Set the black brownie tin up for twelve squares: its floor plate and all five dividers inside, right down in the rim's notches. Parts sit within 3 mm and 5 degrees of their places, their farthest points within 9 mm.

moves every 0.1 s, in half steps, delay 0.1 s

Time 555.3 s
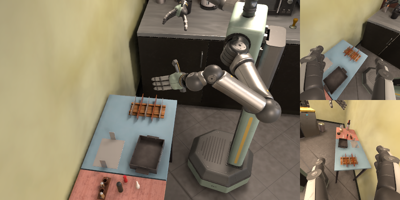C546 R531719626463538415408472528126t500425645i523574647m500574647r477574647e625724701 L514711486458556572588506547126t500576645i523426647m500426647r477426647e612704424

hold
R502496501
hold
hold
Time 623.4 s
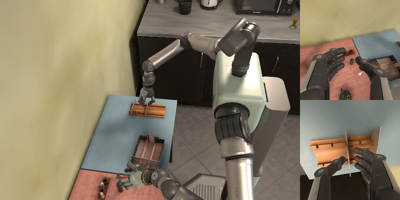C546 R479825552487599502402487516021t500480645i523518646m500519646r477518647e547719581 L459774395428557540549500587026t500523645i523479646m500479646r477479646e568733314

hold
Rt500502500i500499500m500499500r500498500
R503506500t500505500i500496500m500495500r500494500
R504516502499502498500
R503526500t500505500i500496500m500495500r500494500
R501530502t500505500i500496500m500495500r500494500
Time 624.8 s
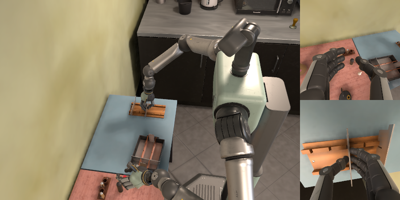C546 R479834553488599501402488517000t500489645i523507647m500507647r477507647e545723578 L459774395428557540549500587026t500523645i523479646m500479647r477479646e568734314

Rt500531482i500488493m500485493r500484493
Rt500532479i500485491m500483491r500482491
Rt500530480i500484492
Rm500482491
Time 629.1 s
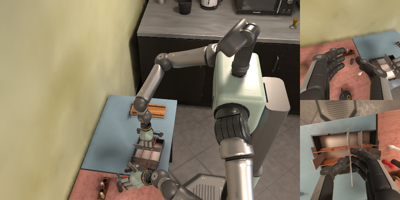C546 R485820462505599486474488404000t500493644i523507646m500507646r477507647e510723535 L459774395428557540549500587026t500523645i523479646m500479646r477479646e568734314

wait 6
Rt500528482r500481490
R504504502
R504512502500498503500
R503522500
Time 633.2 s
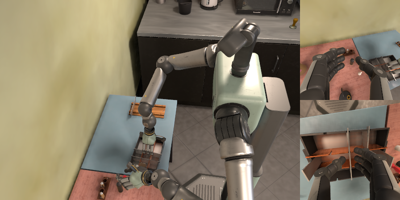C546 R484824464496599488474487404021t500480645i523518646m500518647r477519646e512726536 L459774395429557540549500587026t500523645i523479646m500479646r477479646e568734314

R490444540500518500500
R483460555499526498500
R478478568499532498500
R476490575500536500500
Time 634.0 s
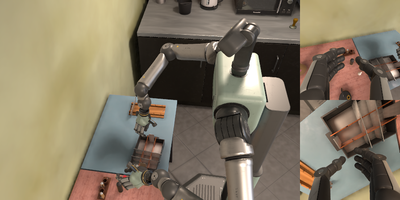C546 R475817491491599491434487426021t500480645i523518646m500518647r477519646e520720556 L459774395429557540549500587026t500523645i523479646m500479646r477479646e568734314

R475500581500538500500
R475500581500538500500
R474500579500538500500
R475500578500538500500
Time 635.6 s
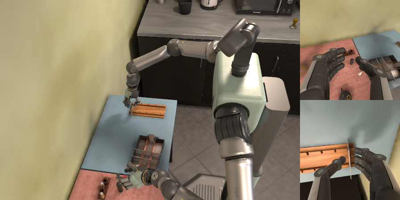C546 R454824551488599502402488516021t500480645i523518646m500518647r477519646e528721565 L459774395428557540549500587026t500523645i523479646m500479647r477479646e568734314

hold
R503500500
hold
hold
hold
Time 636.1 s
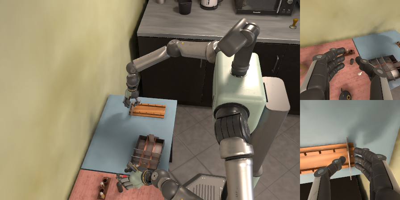C546 R453825551488599502402488516021t500480645i523518646m500518647r477519646e528722565 L459774395428557540549500587026t500523645i523479646m500479646r477479646e568734314

R502508499500502503500t500503500i500498500m500497500r500497500
R502516499t500505500i500496500m500495500r500495500
R503526500t500505500m500495500
R501530502t500505500i500496500m500495500r500495500
R503530500t500505500i500496500m500495500r500495500
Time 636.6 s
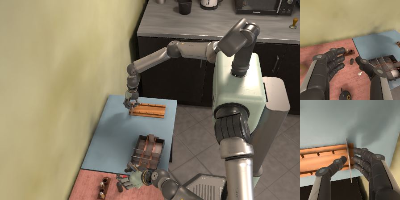C546 R453829551487599502402487517012t500484645i523515646m500514647r477514646e528724563 L459774395428557540549500587026t500523645i523479646m500479646r477479646e568734314

R502524499t500505500i500496500m500495500r500495500
R502516499t500505500i500496500m500495500r500495500
R504510499t500505500i500496500m500494500r500495500
R503504500t500505500i500496501m500495500r500495500
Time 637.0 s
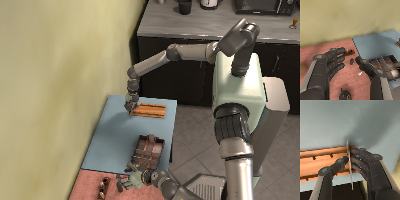C546 R453834551487599502402487517002t500489645i523511646m500509647r477509647e527727561 L459774395428557540549500587026t500523645i523479646m500479647r477479646e568734314

Rt500499500i500496501m500499500
Rt500499500i500495500m500500499r500500499
R503500500t500508496i500497498m500494497r500496498
Rt500521490i500492496m500488495r500490496
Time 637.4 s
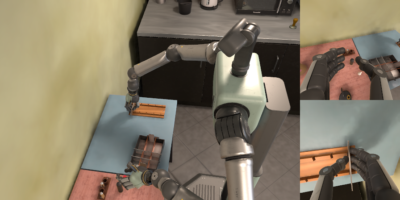C546 R453834551487599502402487517001t500489646i523507647m500507647r477507647e527727561 L459774395428557540549500587026t500523645i523479646m500479646r477479646e568734314

Rt500531481i500487493m500483492r500484493
Rt500532479i500485492m500481491r500483491
Rt500530480
R503494500r500483491e493492498
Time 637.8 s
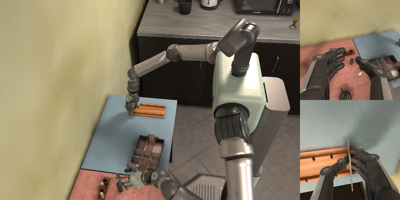C546 R453835551487599502402487517000t500492644i523507646m500506647r477506646e527727561 L459774395428557540549500587026t500523645i523479646m500479646r477479646e568734314

R503480500
R502460499
R503438498500498500500
R506424495500496500500
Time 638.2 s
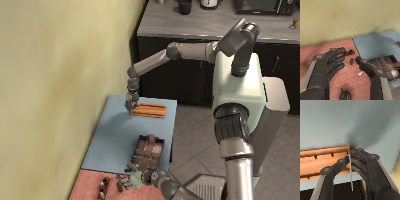C546 R453827551487599502402487516000t500492644i523507646m500506647r477506646e528722565 L459774395429557540549500587026t500523645i523479646m500479646r477479646e568734314

R511418484499492498500
R517424470499484498500
R524444455499476498500
R531466445499468498500e502480509
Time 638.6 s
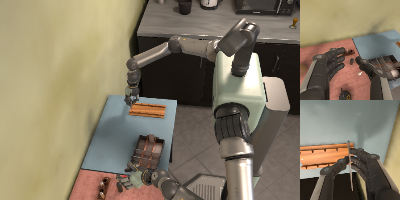C546 R456813546487599500401487508000t500492644i523507646m500506647r477506646e531716570 L459774395428557540549500587026t500523645i523479646m500479646r477479646e568734314

R535484437499464498500
R537494433498464497500
R539498431498462497500
R537498433497462500500
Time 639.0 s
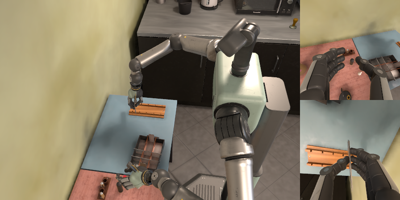C546 R463810532489599496402489481000t500492644i523507646m500506647r477506646e531714571 L459774395428557540549500587026t500523645i523479646m500479646r477479646e568734314

R537498433497462500500
R537498433498462497500
R537498433498462497500
R536500431497462500500
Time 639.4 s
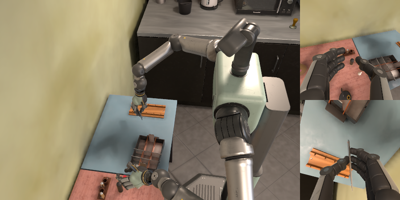C546 R471809517492599491412489454000t500492644i523507646m500506647r477506646e529715569 L459774395428557540549500587026t500523645i523479646m500479646r477479646e568734314

R537500433497462500500e480500480
R537500433498462497500
R536498434499464498500m500480490
R537498433497464500500
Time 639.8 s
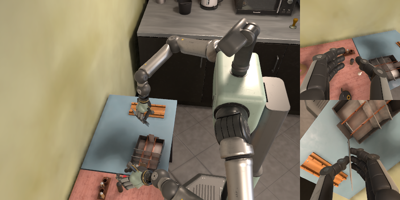C546 R480810500497599488431489429000t500492644i523507646m500506647r477506646e525716564 L459774395428557540549500587026t500523645i523479646m500479646r477479646e568733314

R539498431496462498500
R537498433498462497500
R536500434499462498500
R535504437497464500500
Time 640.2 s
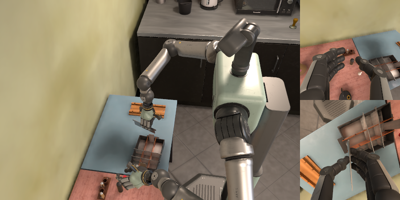C546 R487810486501599486451489414000t500492644i523507646m500506647r477506646e520718557 L459774395428557540549500587026t500523645i523479646m500479646r477479646e568733314

R533514443497468500500
R527524453499474498500
R519532469499482498500
R511536484498490501500e494514482
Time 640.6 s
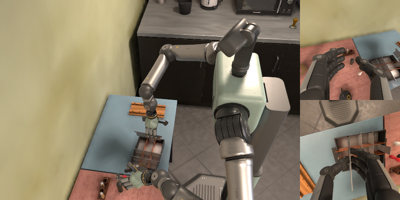C546 R493815474506599486472488405000t500492644i523507646m500506647r477506646e516722549 L459774395428557540549500587026t500523645i523479646m500479646r477479646e568734314

R505530496
R503518500
R504508502500500500500
hold
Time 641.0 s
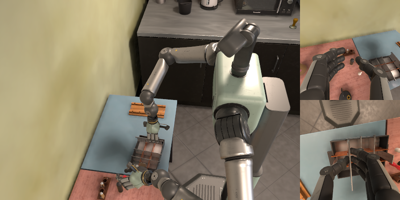C546 R494820473506599486474488404000t500492644i523507646m500506647r477506646e516723548 L459774395428557540549500587026t500523645i523479646m500479646r477479646e568734314

hold
hold
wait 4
R501506502500498503500
R501516504498496504500
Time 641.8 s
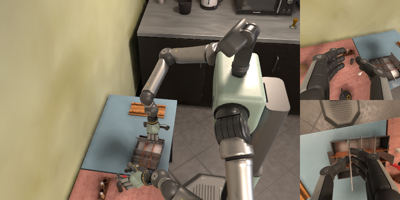C546 R494820473505599486475487404000t500492644i523507646m500506647r477506646e516724548 L459774395428557540549500587026t500523645i523479646m500479646r477479646e568734314

R502524503
R502526503
R501520502501500504500
R500514503502500506500
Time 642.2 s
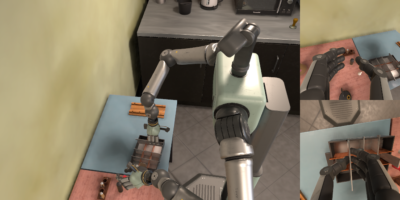C546 R493826474503599485476486404000t500492644i523507646m500506647r477506646e517727548 L459774395429557540549500587026t500523645i523479646m500479646r477479646e568734314

R503514500502500509500
R506518501503500510500
R506522501502500509500
R506524501502500506500
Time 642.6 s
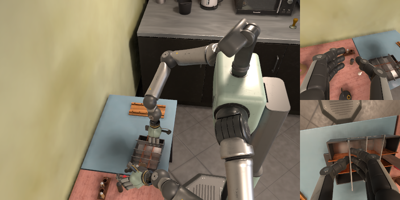C546 R494831473497599487477486404000t500492644i523507646m500506647r477506646e519729547 L459774395428557540549500587026t500523645i523479646m500479646r477479646e568734314

R504522502
R501516502
R503512500t500529481m500479489
R504508502
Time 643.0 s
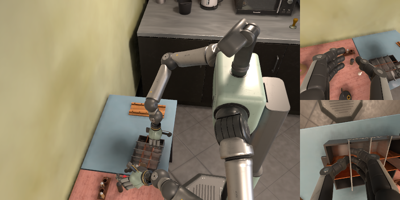C546 R494834473496599488477487404000t500492644i523507646m500506647r477506646e519731546 L459774395429557540549500587026t500523645i523479646m500479646r477479646e568734314

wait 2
R501498502
hold
Rt500523487i500489495m500484492r500487494
R501500502t500508496i500496498m500494497r500495498
R501502502t500499500i500501500m500501500r500501500
hold
Ri500501500m500501500r500501500
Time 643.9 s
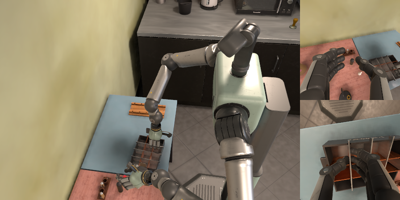C546 R494835473496599487477487404001t500490645i523509647m500508647r477508647e519732546 L459774395428557540549500587026t500523645i523479646m500479646r477479646e568734314

Rt500500499
Rt500497500i500503500m500502500r500503500
Rt500493500i500507500m500508500r500508500
Rt500488500i500510500m500511499r500511499
R503496500t500488500i500511500m500512500r500512500
R503492500t500488500i500511500m500511500r500511500
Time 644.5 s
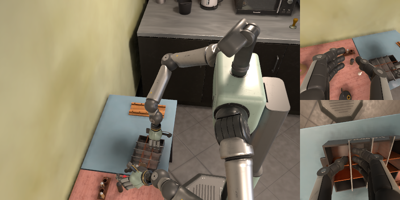C546 R494835473496599488477487404016t500482645i523516647m500516647r477516646e519732546 L459774395428557540549500587026t500523645i523479646m500479646r477479646e568734314

R502480503t500488500i500512500m500511500r500511500
R504466505t500488500i500512500m500511500r500511500
R506448508t500487500i500512500m500512500r500512500
R510434513t500489500i500510500m500510500r500510500e497464522
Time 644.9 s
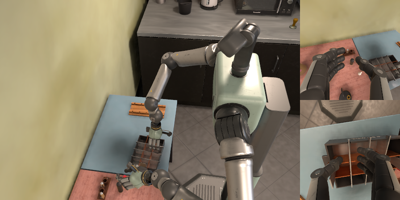C546 R494830474496599487477487404043t500469645i523530647m500529647r477529647e519729549 L459774395429557540549500587026t500523645i523479646m500479646r477479646e568734314

R515424524t500493500i500506500r500507500e499454533
R522422533e509454546
R530426547e519456553
R536432558m500501500e530456560
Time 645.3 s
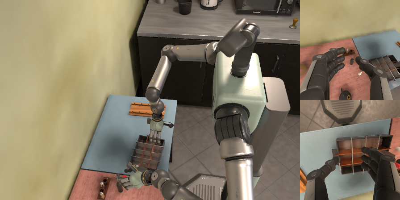C546 R498814480496599487477487404058t500461645i523537647m500537647r477537647e521719558 L459774395429557540549500587026t500523645i523479646m500479646r477479646e568734314

R536440563
R536450563e538456559
R532460553e532450551
R525470541e527462537
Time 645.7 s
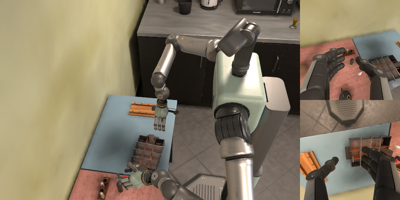C546 R505802493496599487477487404059t500461645i523537647m500538647r477538647e529709570 L459774395428557540549500587026t500523645i523479646m500479646r477479646e568734314

R519480529e522478526
R512488516
R506494508
hold
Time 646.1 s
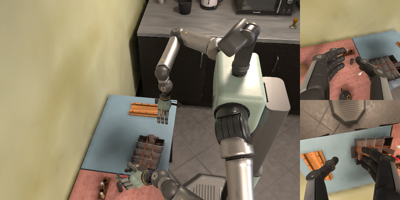C546 R508798498496599487477487404059t500461645i523537647m500538647r477538647e533706574 L459774395428557540549500587026t500523645i523479646m500479646r477479646e568734314

hold
hold
hold
hold
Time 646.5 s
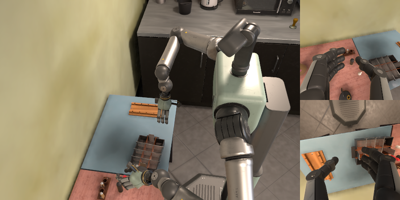C546 R508798498496599488477487404059t500461645i523537647m500538647r477538647e533706574 L459774395428557540549500587026t500523645i523479646m500479646r477479646e568734314

hold
hold
hold
hold
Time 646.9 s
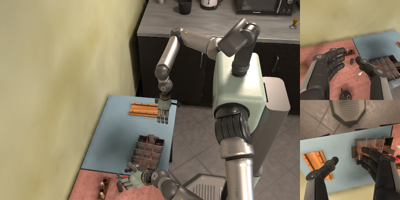C546 R508798498496599488477487404059t500461645i523537647m500538647r477538647e533706574 L459774395428557540549500587026t500523645i523479646m500479646r477479646e568734314

done
